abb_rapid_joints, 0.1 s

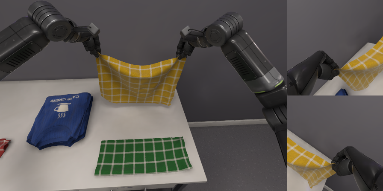R joints 69 38 -43 95 50 -77 35, 603 -194 1192, 23 16 -96, 96 11 25, 0, tips 15 44 122, 21 55 125, 4 53 124, -13 49 122, -28 50 109. L joints 89 41 -68 94 58 -69 39, 604 163 1220, 27 -6 -96, -93 23 -27, 0, tips 14 -37 125, 20 -52 126, 4 -48 126, -12 -47 122, -27 -49 109. Torso joints 388. Base. Head -3 45. Camera 75 -4 1483, 71 -4 -71, -5 -100 0
T_ROB_R: MoveAbsJ [69.1,38.3,-42.6,94.8,49.8,-77.4,34.6], vmax, fine, tool0;
T_ROB_R: g_MoveTo 0.0;
T_ROB_R: Set_thumb [15.0,44.1,122.3];
T_ROB_R: Set_index [21.2,54.6,125.5];
T_ROB_R: Set_middle [3.8,53.0,124.1];
T_ROB_R: Set_ring [-12.7,48.8,121.8];
T_ROB_R: Set_little [-27.9,50.3,109.4];
T_ROB_L: MoveAbsJ [88.7,41.5,-68.2,94.2,57.8,-68.7,39.2], vmax, fine, tool0;
T_ROB_L: g_MoveTo 0.0;
T_ROB_L: Set_thumb [14.0,-37.3,125.4];
T_ROB_L: Set_index [20.1,-51.6,125.9];
T_ROB_L: Set_middle [4.4,-48.3,126.4];
T_ROB_L: Set_ring [-12.5,-46.9,121.8];
T_ROB_L: Set_little [-27.3,-48.7,109.0];
Set_torso [388.5];
Set_base [0.0,0.0,0.0];
Set_head [-2.9,44.7];

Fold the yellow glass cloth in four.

T_ROB_R: MoveAbsJ [74.0,36.2,-45.6,92.8,46.2,-81.0,31.9], vmax, fine, tool0;
T_ROB_R: Set_thumb [16.9,54.2,118.6];
T_ROB_R: Set_index [20.2,44.1,121.3];
T_ROB_R: Set_middle [3.9,51.0,123.2];
T_ROB_R: Set_ring [-12.7,49.1,121.8];
T_ROB_L: MoveAbsJ [88.0,39.9,-69.4,93.7,53.0,-71.0,45.3], vmax, fine, tool0;
T_ROB_L: Set_thumb [17.2,-60.2,116.8];
T_ROB_L: Set_index [19.6,-39.6,121.7];
T_ROB_L: Set_middle [4.8,-41.6,122.8];
T_ROB_L: Set_ring [-12.5,-47.5,121.8];
T_ROB_L: Set_little [-27.2,-48.7,109.0];
Set_base [-0.1,0.0,0.0];
